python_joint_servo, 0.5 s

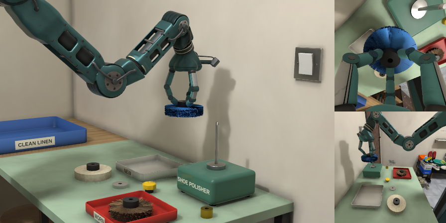R joints -25 41 92 18 -96 159, 543 255 263, 0 0 -100, -59 -80 0, 34, tips 0 -25 152, 21 12 152, -23 13 152. Torso joints 746. Base. Camera 305 -1165 479, 13 98 -17, 99 -13 1
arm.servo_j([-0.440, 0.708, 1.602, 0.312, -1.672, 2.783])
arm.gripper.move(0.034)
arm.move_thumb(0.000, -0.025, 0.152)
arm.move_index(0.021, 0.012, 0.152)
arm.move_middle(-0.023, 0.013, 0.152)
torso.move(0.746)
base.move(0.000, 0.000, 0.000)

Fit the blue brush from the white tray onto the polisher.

arm.servo_j([-0.223, 0.810, 1.476, 0.339, -1.656, 2.735])
arm.gripper.move(0.019)
arm.move_thumb(0.000, -0.011, 0.146)
arm.move_index(0.003, 0.002, 0.142)
arm.move_middle(-0.004, 0.001, 0.142)
